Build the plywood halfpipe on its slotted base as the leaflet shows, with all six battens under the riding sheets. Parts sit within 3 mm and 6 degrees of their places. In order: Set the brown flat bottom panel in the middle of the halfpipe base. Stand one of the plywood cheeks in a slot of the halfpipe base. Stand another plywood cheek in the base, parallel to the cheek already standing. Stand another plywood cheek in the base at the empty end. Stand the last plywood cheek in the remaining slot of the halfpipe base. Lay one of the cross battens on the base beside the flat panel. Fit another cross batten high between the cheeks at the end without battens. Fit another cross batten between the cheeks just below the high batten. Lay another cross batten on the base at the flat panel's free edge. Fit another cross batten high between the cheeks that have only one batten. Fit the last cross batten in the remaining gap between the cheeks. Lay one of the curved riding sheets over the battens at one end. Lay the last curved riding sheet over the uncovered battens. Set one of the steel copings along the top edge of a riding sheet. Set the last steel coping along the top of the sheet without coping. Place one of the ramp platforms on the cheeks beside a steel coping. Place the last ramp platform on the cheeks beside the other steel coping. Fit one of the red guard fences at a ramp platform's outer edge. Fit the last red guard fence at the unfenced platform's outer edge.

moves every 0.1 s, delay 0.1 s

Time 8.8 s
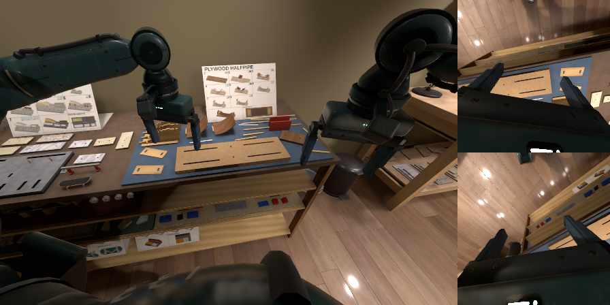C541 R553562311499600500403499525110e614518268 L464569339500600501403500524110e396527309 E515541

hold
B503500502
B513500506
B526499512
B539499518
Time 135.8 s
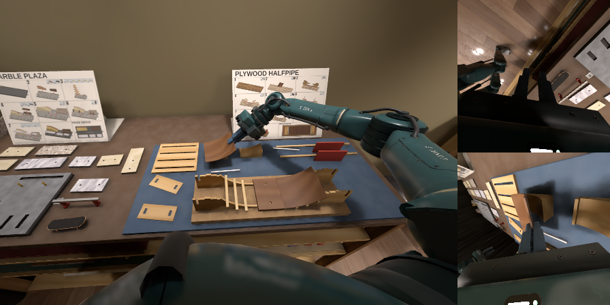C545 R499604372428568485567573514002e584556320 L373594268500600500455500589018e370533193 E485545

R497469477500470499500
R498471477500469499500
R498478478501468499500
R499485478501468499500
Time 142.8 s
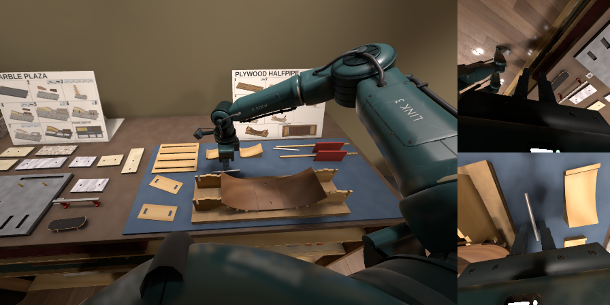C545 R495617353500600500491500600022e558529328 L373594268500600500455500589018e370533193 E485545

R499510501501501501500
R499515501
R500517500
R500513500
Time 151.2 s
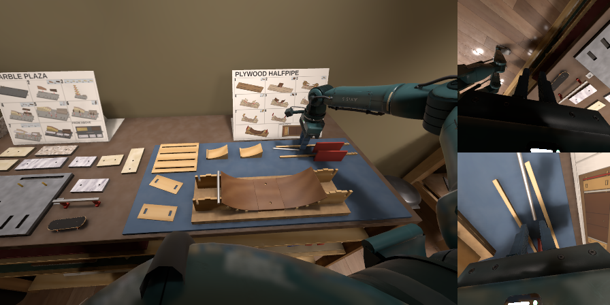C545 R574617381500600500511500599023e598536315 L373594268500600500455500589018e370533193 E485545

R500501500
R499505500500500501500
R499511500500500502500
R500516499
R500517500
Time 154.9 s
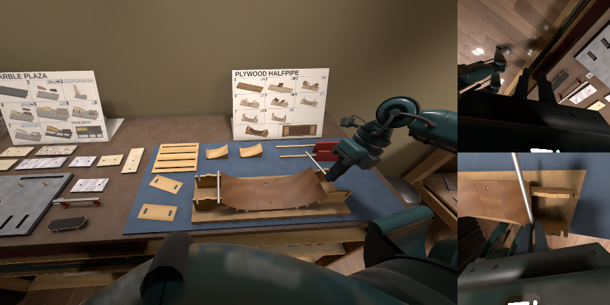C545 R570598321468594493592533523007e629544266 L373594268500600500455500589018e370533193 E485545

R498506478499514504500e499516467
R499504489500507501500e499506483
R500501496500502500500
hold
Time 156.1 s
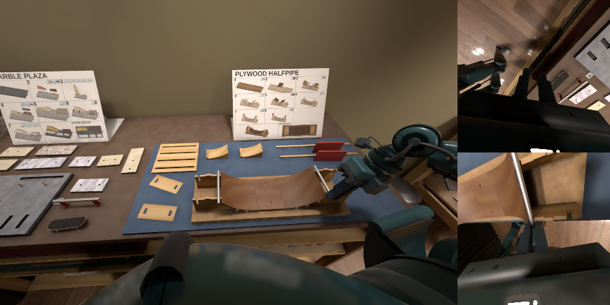C545 R570604313461592497592539506007e629552250 L373594268500600500455500589018e370533193 E485545

hold
hold
R500500500501500500513
hold
hold
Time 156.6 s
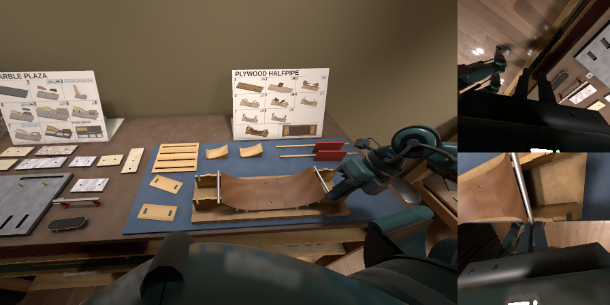C545 R570604313461592498592539507009e629552250 L373594268500600500455500589018e370533193 E485545

hold
hold
hold
R500495500
R500489500
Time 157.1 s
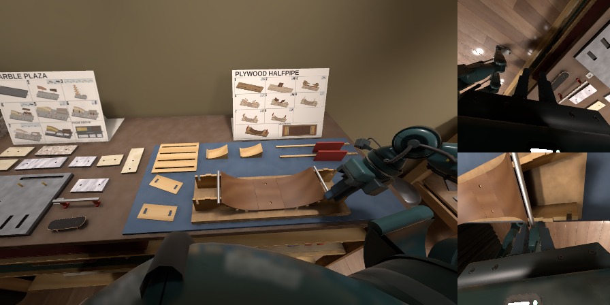C545 R570604313461592498592539507020e629552249 L373594268500600500455500589018e370533193 E485545

R500480500
R498475501e499502505
R488476503500497499500e500499516
R476481505500494498540
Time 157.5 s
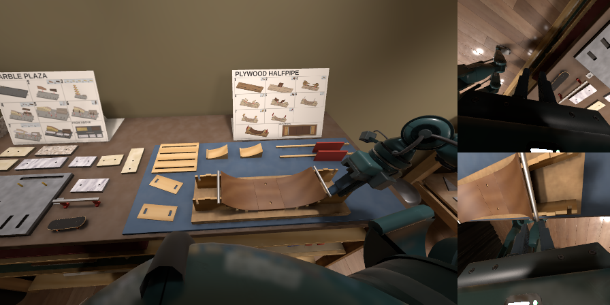C545 R569596313461592498592539507020e629552252 L373594268500600500455500589018e370533193 E485545

R461490507500489497540
R449497509501486496540
R442502510501485495535
R440503511502485495500
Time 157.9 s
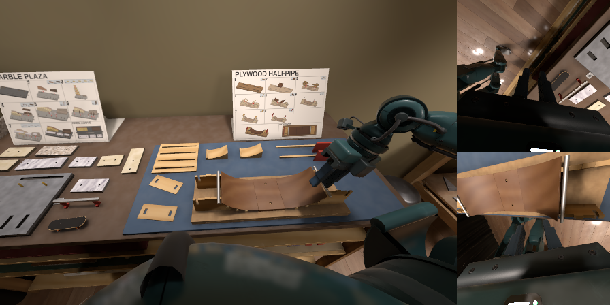C545 R555592316466594494592534520040e628544269 L373594268500600500455500589018e370533193 E485545

R440503511502484495500
R440503512502484496500e449465570
R440503512502485496500
R439503513503485496500
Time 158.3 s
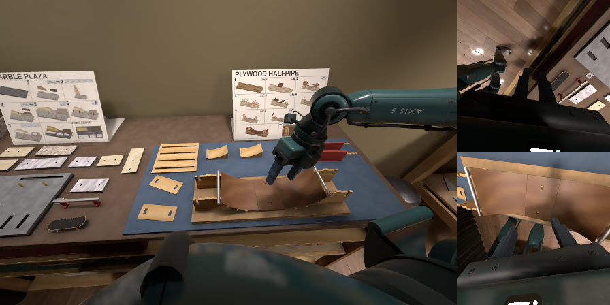C545 R527593321477597489586526543066e606524306 L373594268500600500455500589018e370533193 E485545

R439503512504484496500
R439504513504484497500
R439504513504484497500e430494529
R440504513504484496500e430496522
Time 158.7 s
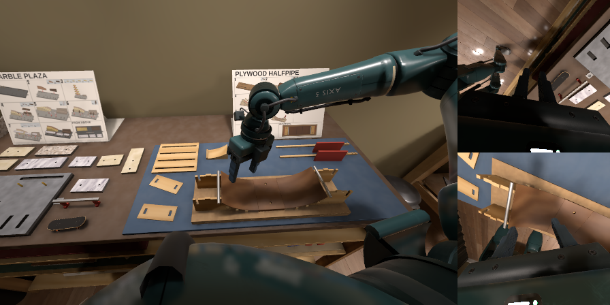C545 R502595325486598489576518563066e577520323 L373594268500600500455500589018e370533193 E485545

R439504513504484497500e430500515
R440506514504485497500e432506509
R441512514504485497500
R443518513504485497500
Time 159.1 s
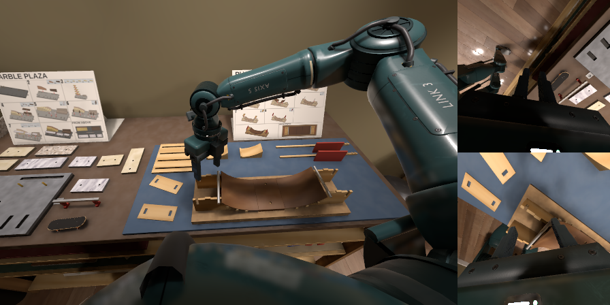C545 R476597330494599492560510579066e548522327 L373594268500600500455500589018e370533193 E485545

R447527512504486498500
R450533512505487499500
R454535511505488499500
R458533511504489499500
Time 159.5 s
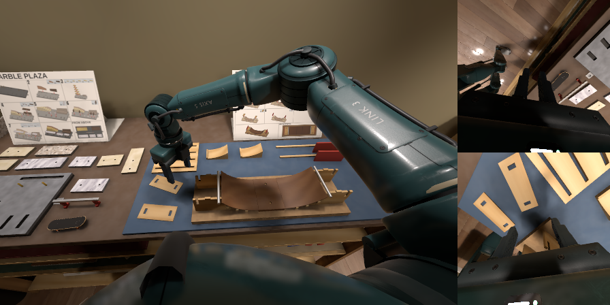C545 R454608335499600496544504590066e523534323 L373594268500600500455500589018e370533193 E485545

R468526509503492499500
R480518506503495500500
R491509504502497500500
hold
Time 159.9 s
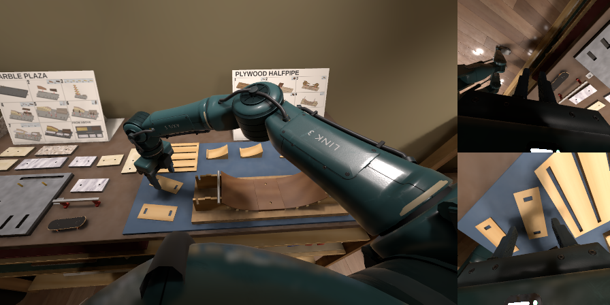C545 R443618337500600500534500594066e511542317 L373594268500600500455500589018e370533193 E485545

R500500502
hold
R500501501
R501505500500501501500
R501510500500501502500
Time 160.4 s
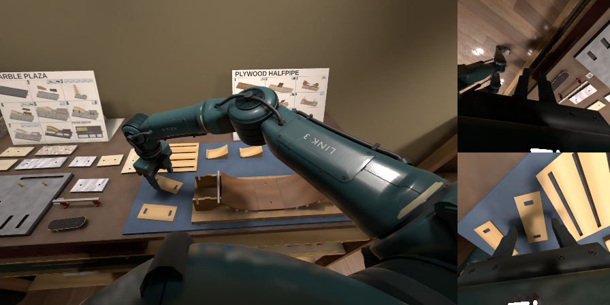C545 R442618338500600500534500594066e511542317 L373594268500600500455500589018e370533193 E485545

R501513500
R500513500
R500510500
R500507500
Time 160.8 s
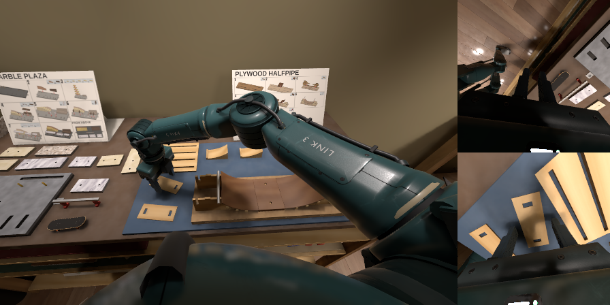C545 R442623338498600500534500594066e511545317 L373594268500600500455500589018e370533193 E485545

hold
hold
hold
R500500500499500500474
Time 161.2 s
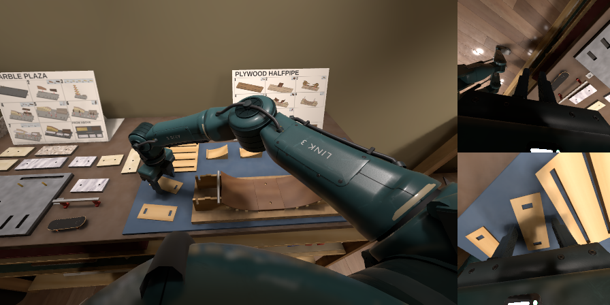C545 R442625338499600500534500594066e511546317 L373594268500600500455500589018e370533193 E485545

hold
hold
hold
hold
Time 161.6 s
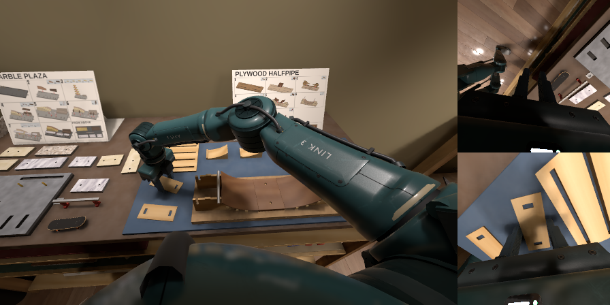C545 R442625338499600499534501594047e511546316 L373594268500600500455500589018e370533193 E485545

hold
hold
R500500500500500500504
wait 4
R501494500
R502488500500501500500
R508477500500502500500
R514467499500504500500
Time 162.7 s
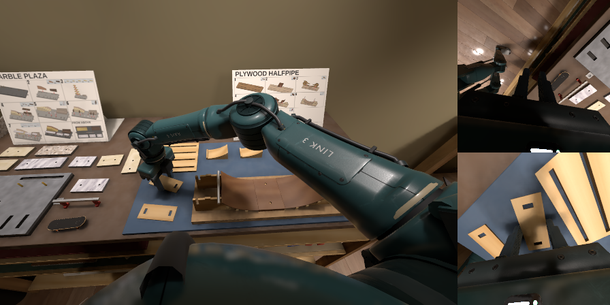C545 R443622338498600499535501594047e512545317 L373594268500600500455500589018e370533193 E485545

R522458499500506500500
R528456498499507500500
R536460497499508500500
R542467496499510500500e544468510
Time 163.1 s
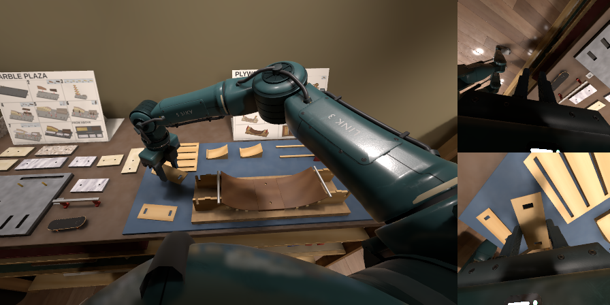C545 R451607337498600500542501591048e523532323 L373594268500600500455500589018e370533193 E485545

R551479496499513500500e550473508
R558490495498515500500
R563497495498515500500
R564499495498516500500
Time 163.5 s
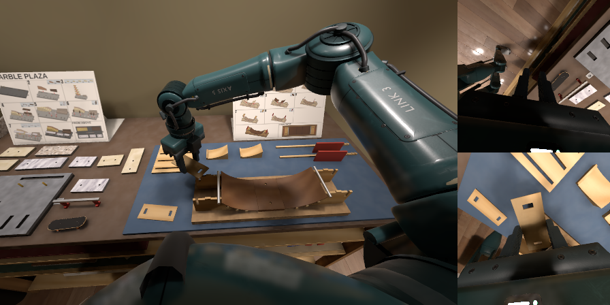C545 R475597335497600499559503581047e551520327 L373594268500600500455500589018e370533193 E485545

R564500494499516499500
R564501494499516499500
R564501495499516500500e560496483
R564501495498516500500e560499478
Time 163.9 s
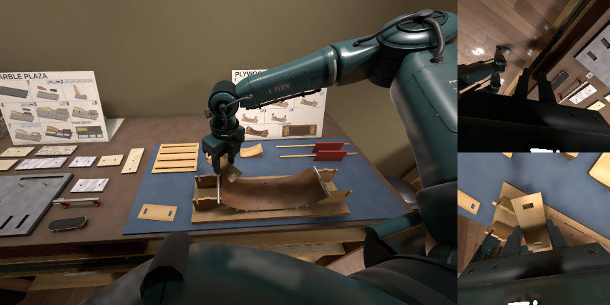C545 R498596333497600499574503567047e570518324 L373594268500600500455500589018e370533193 E485545

R564500495499516500500e560503472
R564500495499516500500e559509467
R564500495499515500500e560519461
R564500495499515500500e556525456
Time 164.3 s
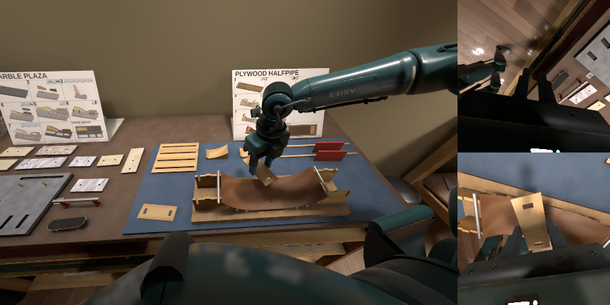C545 R525596331495600498587505548047e596519313 L373594268500600500455500589018e370533193 E485545

R565500496500516499500
R564500496500516499500
R564501495499516500500
R563503496499515500500
